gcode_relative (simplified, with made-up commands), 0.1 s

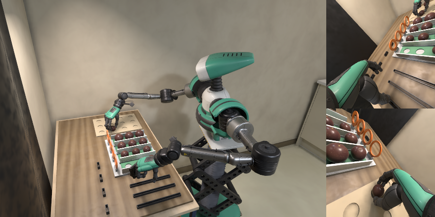R 647 -176 892, 6 7 -100, 67 74 9, 35, tips 15 21 124, 24 71 125, 6 71 125, -10 40 65, -21 40 59. L 465 379 978, 9 -3 -100, -94 34 -10, 71, tips 15 -4 125, 24 -90 126, 7 -89 125, -10 -40 66, -21 -39 59. Base. Camera 501 1096 1681, -13 -88 -45, -99 12 4

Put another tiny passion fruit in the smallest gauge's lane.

T1 G91 G1 X-1.7 Y3.1 Z9.8 A0.0 B0.0 C0.0 S18.8
T1 M100 (ring) 0.0 0.0 -1.1
T2 G91 G1 X0.0 Y0.0 Z0.0 A0.0 B0.0 C0.0 S70.9
